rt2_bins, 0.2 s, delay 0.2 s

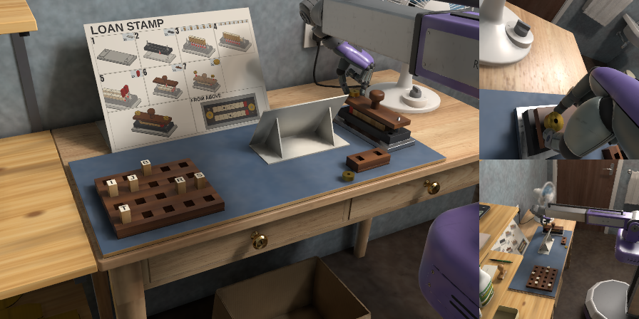R 785 -159 96, 0 0 -100, -55 -84 0, 5, tips 15 29 122, 16 67 123, 7 33 70, -8 28 65, -17 31 56. Base. Camera -188 558 566, 80 -33 -50, -38 -93 1

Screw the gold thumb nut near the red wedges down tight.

0 128 128 127 129 128 206 228 128 125 128 128 130 128 128 128 128 128 128 128 128 128 128 128 128 128
